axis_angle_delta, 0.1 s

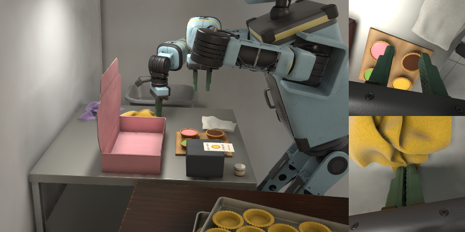R 530 -99 15, 1 0 -100, 34 -94 0, 2. L 366 42 174, 0 0 -100, -99 -15 0, 36. Base. Camera 460 1450 580, 0 -94 -35, -100 -1 3

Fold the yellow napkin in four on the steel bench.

right position: -0.1 -0.7 0.3; rotation: 0.00 0.00 1.00 3.5; gripper: 0.0
left position: 0.6 -0.3 -0.2; rotation: 0.00 0.00 -1.00 1.5
